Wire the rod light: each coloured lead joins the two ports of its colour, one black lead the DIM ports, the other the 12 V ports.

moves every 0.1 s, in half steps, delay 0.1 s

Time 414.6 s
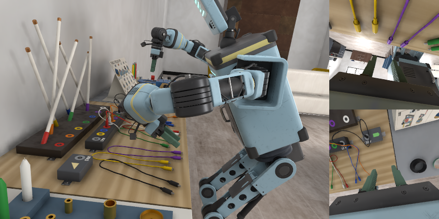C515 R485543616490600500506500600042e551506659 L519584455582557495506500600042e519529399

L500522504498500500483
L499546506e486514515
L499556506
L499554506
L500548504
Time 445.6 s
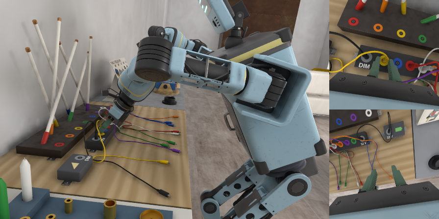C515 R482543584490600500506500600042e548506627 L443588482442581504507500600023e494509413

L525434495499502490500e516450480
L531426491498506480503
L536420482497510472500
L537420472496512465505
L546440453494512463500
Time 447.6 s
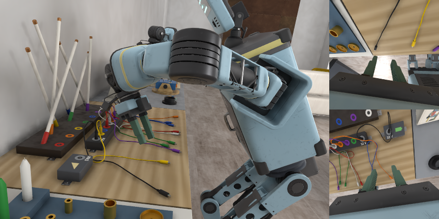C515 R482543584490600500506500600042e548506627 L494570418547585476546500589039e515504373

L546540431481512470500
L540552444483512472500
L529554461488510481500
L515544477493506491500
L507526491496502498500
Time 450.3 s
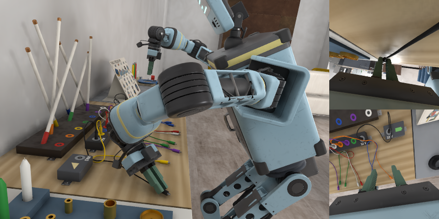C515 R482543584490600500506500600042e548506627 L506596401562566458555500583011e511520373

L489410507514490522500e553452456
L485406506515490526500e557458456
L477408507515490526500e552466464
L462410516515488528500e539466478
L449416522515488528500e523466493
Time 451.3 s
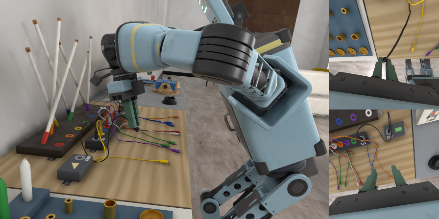C515 R482543584490600500506500600042e548506627 L481554412522597491537500593011e526501364

L403460537512488536500e479476528
L401470537510488535500e477484528
L397482537510488535500e473492529
L394496534510488535500e473496529
L394508532508488537500
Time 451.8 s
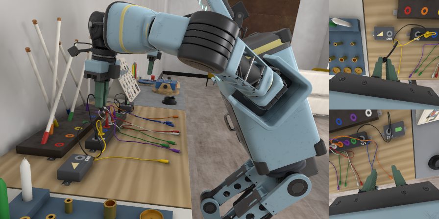C515 R482543584490600500506500600042e548506627 L454545422491600503526500597011e519496371

L396524531508488537500
L404542530508488537500
L431568520506488537500e483530504
L464588514504488537500e500532486
L501598506504490535500e513536469
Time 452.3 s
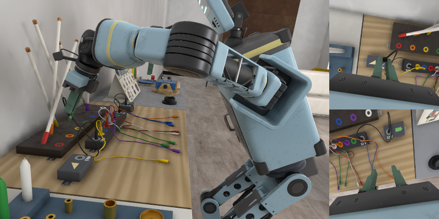C515 R482543584490600500506500600042e548506627 L430556430458590506514500599011e512500377

L526596499504490533500
L536588498503492527500
L536578500502494518500
L530564499501498510500
L522548498
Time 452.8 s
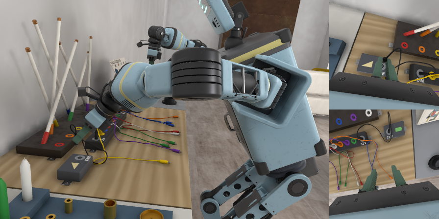C515 R482543584490600500506500600042e548506627 L437579430437577504507500600011e516512370

L512528499e498508500
L504512498
hold
hold
hold
L500510502500500502500
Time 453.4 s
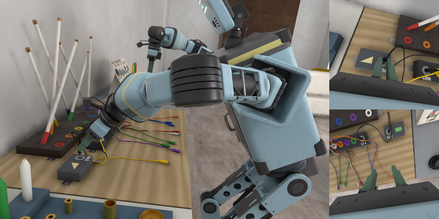C515 R482543584490600500506500600042e548506627 L439584430436577505507500600011e516515369

L500522502500500504500
L500526502
L500526500
L500530500
L500536500
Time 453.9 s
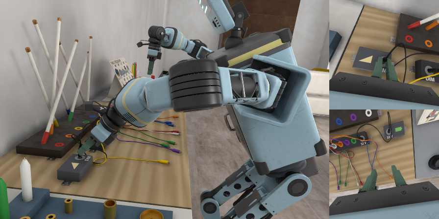C515 R483542584490599500506500600042e548506627 L439587430434575504507500600011e515517369

L500536500
L502526500
L502514500
L502502500
L502500500
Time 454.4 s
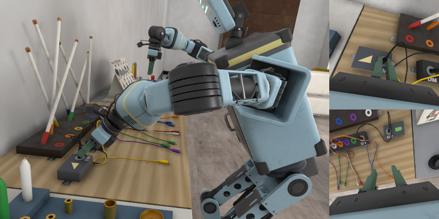C515 R483543584490600500506500600042e548506627 L439589430433574504507500600011e515519369

hold
hold
hold
R509508475501504492500 L500500500500500498512
R520518448500506484500 L502496500e498490504
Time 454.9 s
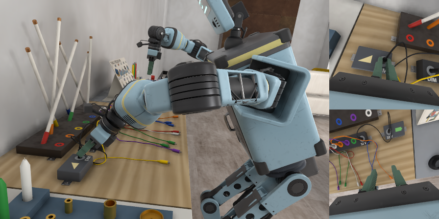C515 R482543584490600500506500600042e548506627 L439589430435576505507500600011e515518369

R529526425499510476500 L510480499
R534530409497512472500 L520460498
R535532399495512469500e440492459 L528442497501500492500
R538534398494514467500e439492453 L533432494500500484506
R537534400494514467500e443498453 L535422490497498475500
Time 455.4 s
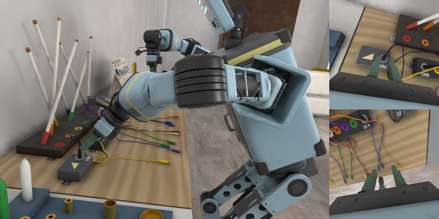C515 R490549563512599498515500599042e536504619 L443581430437578505507500600023e518513367

R537534400491514469500e443510451 L540418484498498468504
R537534400491514469500e445518452 L545418477498500464500
R538534398491514469500e447522450 L550424469498502464504
R538534398489514469500e451524448 L553430460498500464500e524490485
R537534400489512469500e453532450 L556438452498500464504
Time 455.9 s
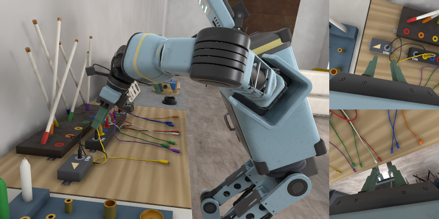C515 R500559535541591488528499596042e520507606 L454559424461592503507500600037e525502364

R535534399487512470500e457538449 L554444448498500466500
R536534397487514470500e461544449 L552448449498500468500e515506488
R537538402487514470500e465552450 L543460457496498477500
R535542403487514472500e471558452 L530472467497498490500
R531556417487514472500e477570455 L516486482498500496500
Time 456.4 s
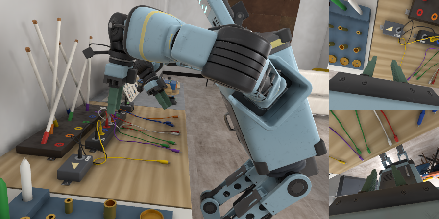C515 R510568508562574473540500592042e508517591 L468545412488599501507500600041e531502360

R524564432487512474500e488574466 L505494494500500498500
R515562455490508485500e494560477
R509548475495506493500e498542484
R503528488e501520494 L500502500
R500512496498500500500e500506498
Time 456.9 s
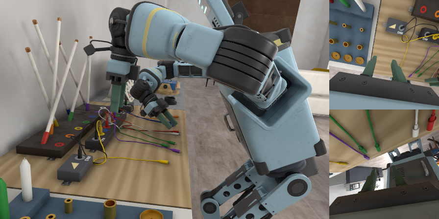C515 R516583492572558461548499588042e505534582 L470543409490600501507500600041e533502359

hold
hold
hold
hold
R500522500500502500483
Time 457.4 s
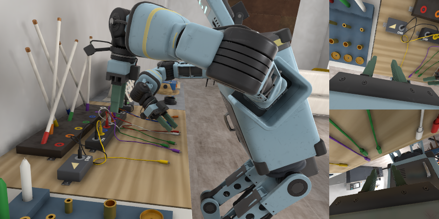C515 R516585491572557461548500588042e505535582 L470543409490599501507500600041e533502359

R498544498500506500500
R496556498
R496554500500504500500
R500548498
R500538500
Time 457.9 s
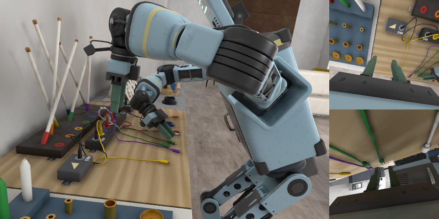C515 R515595491571557458551500586025e506541581 L470543409490599501507500600041e533502359

R500520500
R500506500
R500504500500500502475
hold
hold
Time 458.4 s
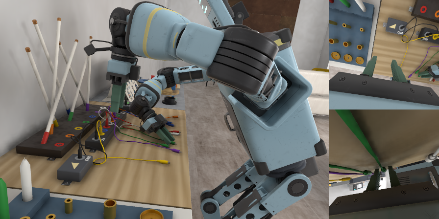C515 R516600491571557458551500586021e506544580 L470543409490599501507500600041e533502359

hold
hold
hold
hold
R496482500503500506500e494474501
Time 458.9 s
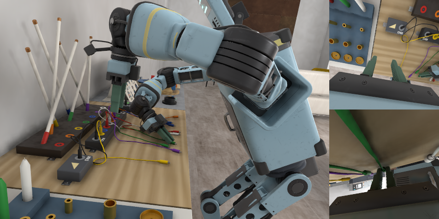C515 R516600491571557458551500586012e506544580 L470543409490599501507500600041e533502359

R494460501507498511500e490452501
R491438507510494517500e490430503
R489428511513492524500
R484426518515490528500
R477430526515490530500
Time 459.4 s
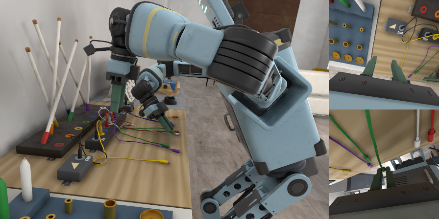C515 R513586493562571467547500588012e504530581 L470543409490599501507500600041e533502359

R468438537515490530500
R461448546515490530500
R456462555515488532500
R451474561515488532500e520442522
R448484565515490532500
